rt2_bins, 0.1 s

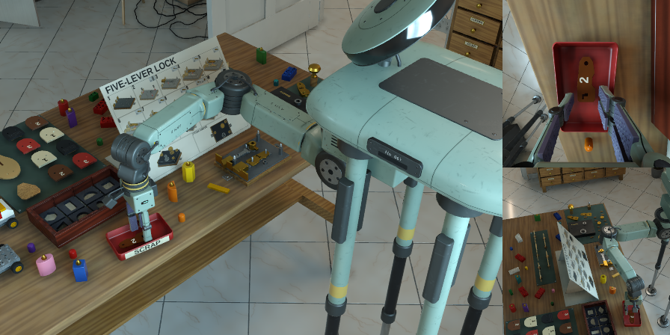R 535 402 833, 0 0 -100, 98 -20 0, 42. Base. Camera -488 1015 1960, 56 -54 -63, -70 -71 0

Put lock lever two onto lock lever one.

0 128 128 144 128 128 128 167 128 128 128
